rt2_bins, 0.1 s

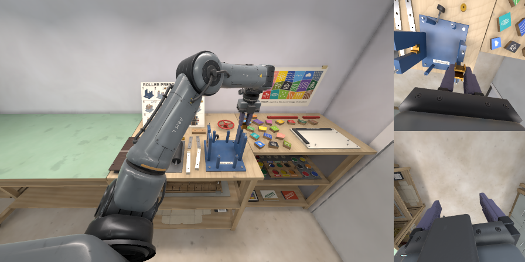R 420 -330 260, 0 0 -100, 0 -100 0, 94. L 482 636 225, 0 0 -100, 99 -11 0, 25. Base. Head 83 36. Camera 171 87 603, 10 80 -59, 99 -12 0

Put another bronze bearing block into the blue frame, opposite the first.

0 128 128 128 128 128 128 0 128 128 125 128 128 128 251 128 128 128 128 128
